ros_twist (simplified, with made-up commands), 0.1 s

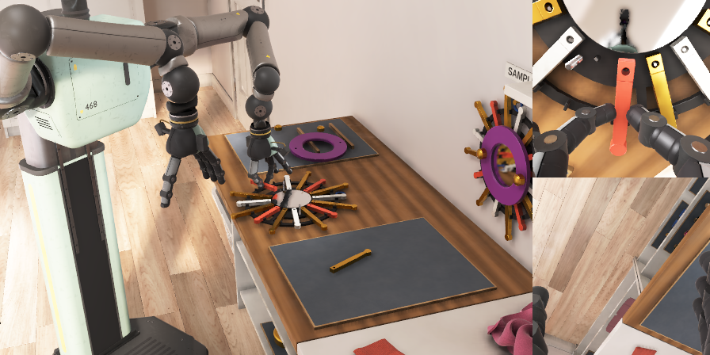R 479 -74 269, 0 0 -100, 0 100 0, 126, tips 0 -75 145, 23 74 147, 0 74 147, -23 74 147. L 289 391 41, 0 2 -100, -3 -100 -2, 7, tips 0 14 145, 23 -92 138, 0 -11 146, -23 -83 144. Base. Camera 1490 -1001 939, -59 68 -43, 77 63 -4

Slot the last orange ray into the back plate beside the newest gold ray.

right_twist: {linear: {x: 0.000, y: 0.000, z: 0.000}, angular: {x: 0.00, y: 0.00, z: 0.00}}
right_gripper: {position: 0.126}
right_thumb: {thumb_x: 0.000, thumb_y: 0.000, thumb_z: 0.000}
right_index: {index_x: 0.000, index_y: 0.000, index_z: 0.000}
right_middle: {middle_x: 0.000, middle_y: 0.000, middle_z: 0.000}
right_ring: {ring_x: 0.000, ring_y: 0.000, ring_z: 0.000}
left_twist: {linear: {x: 0.000, y: 0.000, z: 0.000}, angular: {x: 0.00, y: 0.00, z: 0.00}}
left_gripper: {position: 0.000}
left_thumb: {thumb_x: 0.000, thumb_y: 0.000, thumb_z: 0.000}
left_index: {index_x: 0.000, index_y: 0.000, index_z: 0.000}
left_middle: {middle_x: 0.000, middle_y: 0.000, middle_z: 0.000}
left_ring: {ring_x: 0.000, ring_y: 0.000, ring_z: 0.000}
cmd_vel: {linear: {x: 0.000, y: 0.000}, angular: {z: 0.00}}
